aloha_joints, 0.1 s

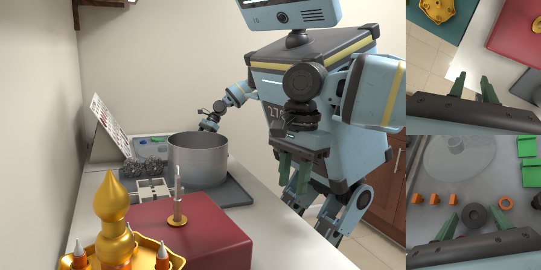R joints 110 135 -128 118 107 -22 -51, 192 -561 804, 59 10 -80, 16 -99 0, 71. L joints 126 78 -94 134 -83 94 -113, 351 332 1002, 1 -1 -100, 18 -98 1, 34. Torso joints 432. Base. Camera 731 752 1261, -38 -88 -28, -92 39 2
[2.192, 1.357, -1.632, 2.335, -1.446, 1.632, -1.978, 0.31, 1.916, 2.348, -2.231, 2.053, 1.867, -0.380, -0.883, 0.65, 0.432, 0.000, 0.000, 0.000]

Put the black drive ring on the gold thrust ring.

[2.192, 1.357, -1.632, 2.335, -1.446, 1.632, -1.978, 0.31, 1.921, 2.343, -2.243, 2.048, 1.865, -0.373, -0.884, 0.65, 0.432, 0.000, 0.000, 0.000]
